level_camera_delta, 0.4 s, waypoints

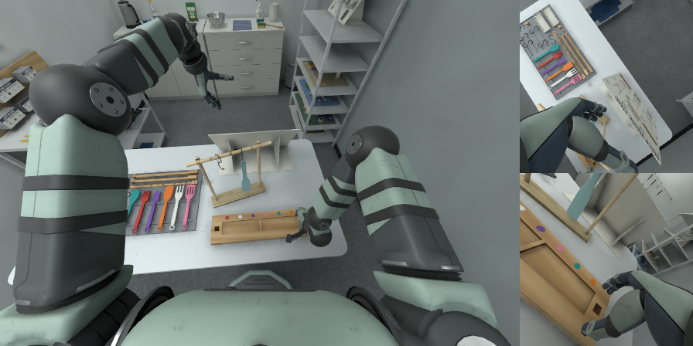R 162 706 239, -1 100 -1, -1 1 100, 60, tips 13 3 105, 20 75 106, 5 76 105, -8 34 56. L -122 321 557, 73 57 37, 58 -81 11, 81, tips 13 10 103, 18 -89 104, 3 -90 105, -11 -90 102. Base. Head 0 55. Camera 806, 0 82 57, 100 0 0

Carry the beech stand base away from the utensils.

R500500499500500500501t500500500i500500500m500500500r500500500 L499499499500500500500 B550447550
